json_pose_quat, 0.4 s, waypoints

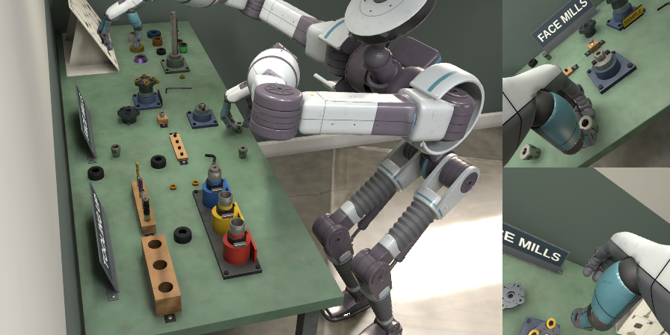R 644 -681 1039, 1 0 -100, 91 -42 1, 62, tips 22 17 153, 30 99 155, 6 100 154. L 402 -333 855, 0 1 -100, -93 36 0, 19, tips 21 -36 153, 34 -75 154, 9 -76 154. Camera 1293 1104 1851, -45 -69 -57, -85 53 4
{"right": {"position": [0.644, -0.681, 1.039], "rotation": [0.002, 0.841, 0.541, 0.003], "gripper": 0.062, "thumb": [0.022, 0.017, 0.153], "index": [0.030, 0.099, 0.155], "middle": [0.006, 0.100, 0.154]}, "left": {"position": [0.402, -0.333, 0.855], "rotation": [0.004, -0.567, 0.824, 0.003], "gripper": 0.019, "thumb": [0.021, -0.036, 0.153], "index": [0.034, -0.075, 0.154], "middle": [0.009, -0.076, 0.154]}}

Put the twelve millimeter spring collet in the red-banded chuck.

{"right": {"gripper": 0.063, "thumb": [0.022, 0.016, 0.153]}, "left": {"position": [0.410, -0.321, 0.907], "rotation": [0.004, -0.574, 0.819, 0.003], "gripper": 0.004, "thumb": [0.022, -0.048, 0.150], "index": [0.033, -0.069, 0.153], "middle": [0.009, -0.069, 0.152]}}
